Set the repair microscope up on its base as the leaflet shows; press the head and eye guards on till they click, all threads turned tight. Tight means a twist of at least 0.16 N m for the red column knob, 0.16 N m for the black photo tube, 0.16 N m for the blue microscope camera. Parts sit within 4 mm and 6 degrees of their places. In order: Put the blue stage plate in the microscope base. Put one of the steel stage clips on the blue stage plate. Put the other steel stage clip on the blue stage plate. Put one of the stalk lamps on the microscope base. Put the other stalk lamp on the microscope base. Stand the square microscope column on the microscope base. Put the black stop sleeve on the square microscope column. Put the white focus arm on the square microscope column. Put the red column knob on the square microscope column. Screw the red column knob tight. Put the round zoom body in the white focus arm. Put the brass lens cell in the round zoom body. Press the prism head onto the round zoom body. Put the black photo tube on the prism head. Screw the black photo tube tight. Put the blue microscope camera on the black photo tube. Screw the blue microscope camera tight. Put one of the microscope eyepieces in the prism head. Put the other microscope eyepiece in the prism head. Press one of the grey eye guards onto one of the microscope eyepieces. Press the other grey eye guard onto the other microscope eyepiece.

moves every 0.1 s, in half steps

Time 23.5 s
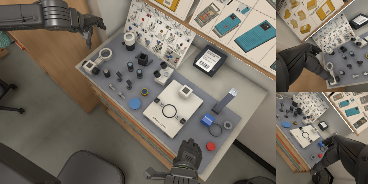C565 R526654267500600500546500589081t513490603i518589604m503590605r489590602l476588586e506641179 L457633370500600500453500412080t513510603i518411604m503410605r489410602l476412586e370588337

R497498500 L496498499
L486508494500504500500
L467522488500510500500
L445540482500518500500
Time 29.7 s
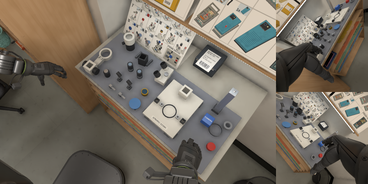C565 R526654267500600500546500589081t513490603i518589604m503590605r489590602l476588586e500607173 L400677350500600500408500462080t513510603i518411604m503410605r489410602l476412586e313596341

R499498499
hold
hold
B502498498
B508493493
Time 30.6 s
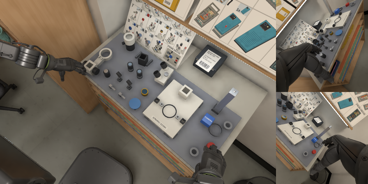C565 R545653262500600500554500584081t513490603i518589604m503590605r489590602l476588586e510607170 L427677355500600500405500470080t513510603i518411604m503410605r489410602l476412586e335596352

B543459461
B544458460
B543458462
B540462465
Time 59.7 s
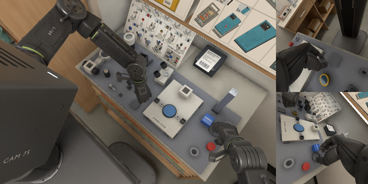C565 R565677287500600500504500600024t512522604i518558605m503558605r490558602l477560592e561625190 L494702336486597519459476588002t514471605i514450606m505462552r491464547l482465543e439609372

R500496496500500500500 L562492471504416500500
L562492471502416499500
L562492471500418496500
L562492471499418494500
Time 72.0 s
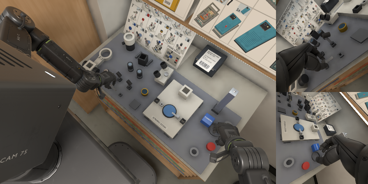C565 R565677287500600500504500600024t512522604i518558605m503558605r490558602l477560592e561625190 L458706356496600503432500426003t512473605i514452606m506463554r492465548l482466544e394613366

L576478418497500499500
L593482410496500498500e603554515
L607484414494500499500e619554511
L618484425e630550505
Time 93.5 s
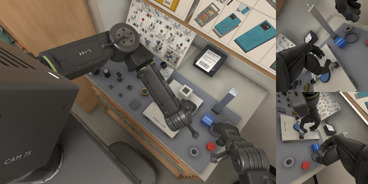C565 R565677287500600500504500600024t512522604i518558605m503558605r490558602l477560592e561625190 L541688312494600501435497424039t513487605i520435605m506435605r492466551l482467546e481613345

L459468530500502500500r500500503e489440532
L438480545r500500502l500500502e473444544
L417494563499500498500r500500502e451458558
L401500572499500498500e430470569
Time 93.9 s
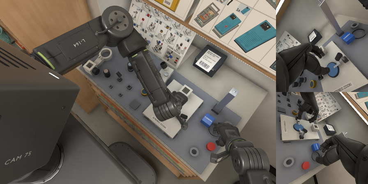C565 R565677287500600500504500600024t512522604i518558605m503558605r490558602l477560592e561625190 L531685321495600501434498425040t513487605i520434605m506434605r492466554l482467549e477604353

L390506581499500498500l501500501e413480572
L387508583499502498500r500500501e400484571
L385510584l500500501
L384510583l500500501
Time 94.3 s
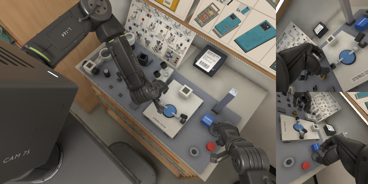C565 R565677287500600500504500600024t512522604i518558605m503558605r490558602l477560592e561625190 L512687335497600501433498425040t513487605i520434605m506434605r492466555l482467549e461601365

L384512583499500498500
L384512583e354500545
L384512583499502498500e329516532
L386510582499502498500e315524515
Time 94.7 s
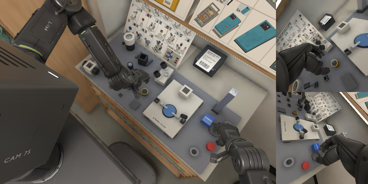C565 R565677287500600500504500600024t512522604i518558605m503558605r490558602l477560592e561625190 L494689349498600500433498426040t513487605i520434605m506434605r492466556l482467550e437601374

L386510582501502497500e305526495
L388510581e312522477
L398510574501500497500e335514465
L411510566501500497500e369502463
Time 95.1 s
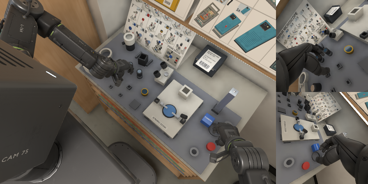C565 R565677287500600500504500600024t512522604i518558605m503558605r490558602l477560592e561625190 L476690363499600500432499426040t513487605i520434605m506434605r492466556l482467550e405605372

L431506552
L449504539
L470502521
hold
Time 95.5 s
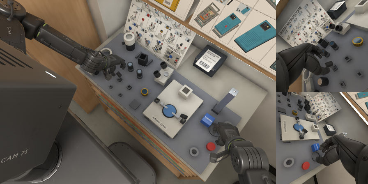C565 R565677287500600500504500600024t512522604i518558605m503558605r490558602l477560592e561625190 L468691369500600500432500426040t513487605i520434605m506434605r492466556l482467550e392604367

hold
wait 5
L501498497
hold
hold
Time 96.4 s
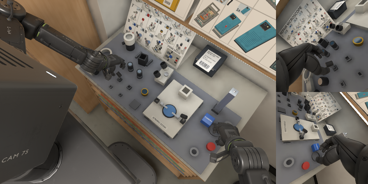C565 R565677287500600500504500600024t512522604i518558605m503558605r490558602l477560592e561625190 L468691369500600500432500426040t513487605i520434605m506434605r492466556l482467550e392604367

L499500498
hold
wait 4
L499518498t500495500i500505500m500505500
L497536499
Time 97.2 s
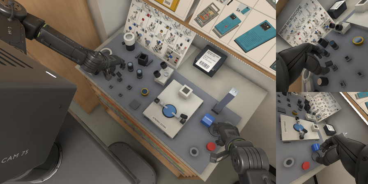C565 R565677287500600500504500600024t512522604i518558605m503558605r490558602l477560592e561625190 L468693369500600500432500426036t513485605i520436605m506436605r492466556l482467550e392604367

L497544499t500495500i500505500m500505500
L499540498t500495500i500505500m500505500
L498526497t500496500i500505500m500505500
Lt500496500i500505500m500505500
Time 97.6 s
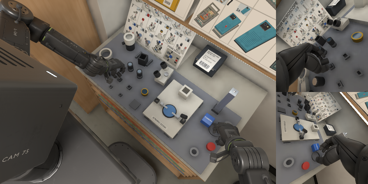C565 R565677287500600500504500600024t512522604i518558605m503558605r490558602l477560592e561625190 L468699369500600500432500426025t513480605i520443605m505443605r492466556l482467550e395607368

Lt500495500i500505500m500506500
Lt500495500i500505500m500505500
Lt499495500i500505500m500506500
Lt499495500i500505500m500506500
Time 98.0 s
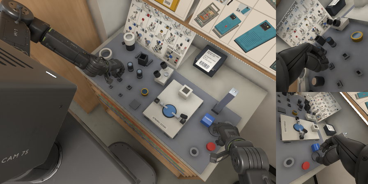C565 R565677287500600500504500600024t512522604i518558605m503558605r490558602l477560592e561625190 L468700369500600500432500426015t513476605i520448605m506448606r492466556l482467550e395608368

Lt499500500i500505500m500501500
Lt501494498i499502499m500503498
Lt501487496i499503498m499505497r500500498l500500498
Lt502482494i499505497m499507496
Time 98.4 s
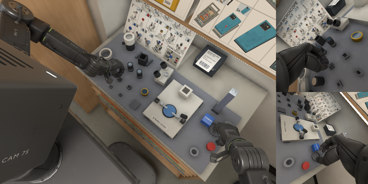C565 R565677287500600500504500600024t512522604i518558605m503558605r490558602l477560592e561625190 L468700369500600500432500426013t513475605i520449605m505449605r492466555l482467549e395608368

Li499506498r500500497l501500498
Li499507498m500508497l501499498
Lt501485495r500500498
Lr500500498l500500498
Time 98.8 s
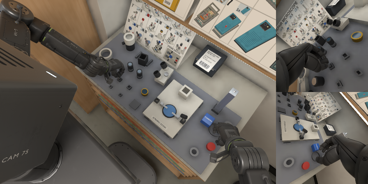C565 R565677287500600500504500600024t512522604i518558605m503558605r490558602l477560592e561625190 L468700369500600500432500426012t513474604i520449605m506449606r492466552l482466547e395608368

L499494498
L500486500m499508496r500500498l500500498
L500478500
L499470498r500500498l500499498
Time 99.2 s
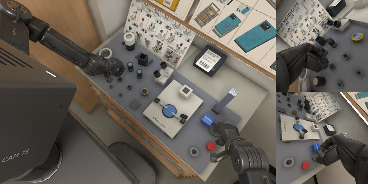C565 R565677287500600500504500600024t512522604i518558605m503558605r490558602l477560592e561625190 L468697369500600500432500426012t513474604i520449605m505449605r492466550l482466545e395607368

L507466493
L522466482
L546468467i498508498r500499498l500499499
L569472451
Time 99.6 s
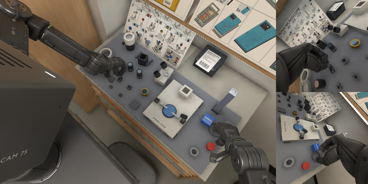C565 R565677287500600500504500600024t512522604i518558605m503558605r490558602l477560592e561625190 L472692366500600500432500426012t513474604i520449605m505450605r492466548l482465543e395606368

L587474440498500501500
L602476428
L608478424r500499499
L612480422497500499500e637522512
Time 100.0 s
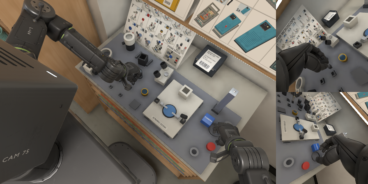C565 R565677287500600500504500600024t512522604i518558605m503558605r490558602l477560592e561625190 L487688356499600499433499426012t513474604i519449606m505450605r492465547l482465543e412610372

L609482421e642518502
L607484423498500501500e639516493
L598490431498500501500e625520482
L586496438e616506478
